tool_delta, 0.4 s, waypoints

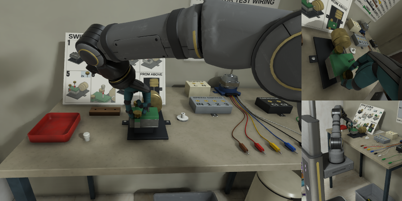R -27 239 428, 0 100 0, 80 0 60, 17, tips 13 19 105, 13 60 106, 5 37 62. Base. Camera 1179, 2 42 91, 100 -4 0

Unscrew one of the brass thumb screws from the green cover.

R500500500500500500483t500514497i502485497m500500499 B500500500
